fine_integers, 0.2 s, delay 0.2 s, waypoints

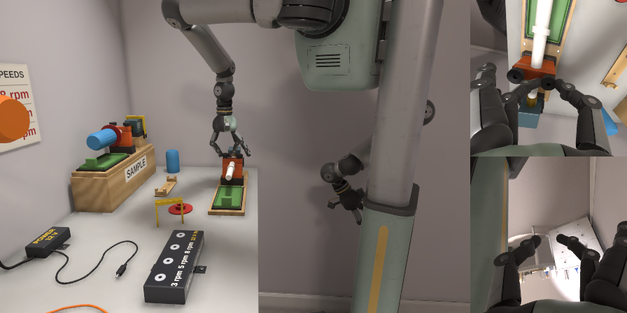R -41 -223 717, -61 -17 -78, 10 -99 14, 25, tips 0 -22 145, 23 102 129, 0 21 146, -23 101 131. L 456 -11 961, 0 0 -100, 80 60 0, 18, tips 0 18 144, 23 -87 141, 0 -17 145, -23 -89 140. Base. Camera -167 845 1241, 54 -80 -27, -83 -56 -1
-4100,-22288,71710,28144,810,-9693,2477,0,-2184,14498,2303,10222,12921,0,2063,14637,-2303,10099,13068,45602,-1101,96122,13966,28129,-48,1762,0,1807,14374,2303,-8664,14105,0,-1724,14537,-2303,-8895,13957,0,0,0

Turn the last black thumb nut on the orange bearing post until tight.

-4063,-22290,71710,28137,798,-9666,2570,0,-2195,14394,2303,10167,12996,0,2117,14613,-2303,10324,12847,45491,-952,96142,25410,18536,-66,386,0,-1825,12121,2303,-8538,14154,0,3306,10639,-2303,-7953,14481,-16,2,0
